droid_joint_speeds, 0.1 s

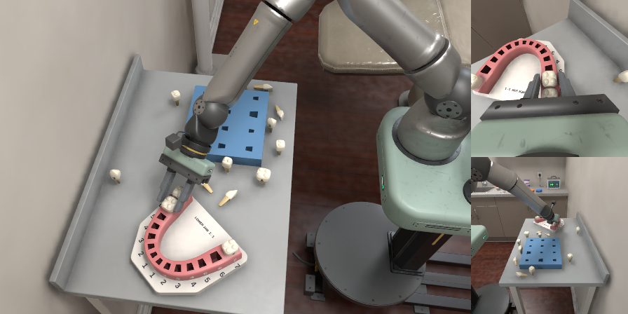R joints 18 51 41 101 -129 -13 -109, 631 254 68, 33 67 -66, 89 -45 0, 37. Torso joints 540. Base. Camera 428 694 904, 7 -57 -82, -99 -13 0

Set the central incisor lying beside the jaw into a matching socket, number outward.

[0.00, -0.20, -0.04, 0.06, 0.02, -0.11, 0.10, 0.59, 0.001, 0.000, 0.000, 0.00]
